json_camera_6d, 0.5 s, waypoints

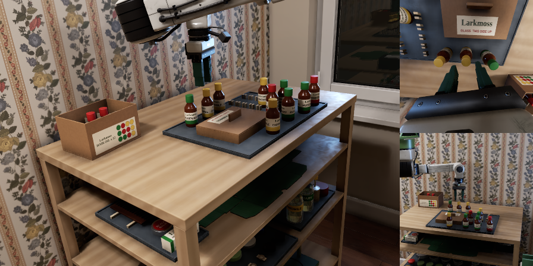R 11 -163 1123, 8 92 38, -43 38 -82, 42. Base. Camera 412, -8 -92 -38
{"arm": {"position": [0.011, -0.163, 1.123], "rotation": [0.897, 0.101, -0.430, -0.434, 0.375, -0.819], "gripper": 0.042}, "base": [0.000, 0.000, 0.000]}

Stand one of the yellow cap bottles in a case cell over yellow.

{"arm": {"position": [0.012, -0.129, 1.138], "rotation": [0.897, 0.101, -0.430, -0.434, 0.375, -0.819], "gripper": 0.042}, "base": [0.000, 0.000, 0.000]}
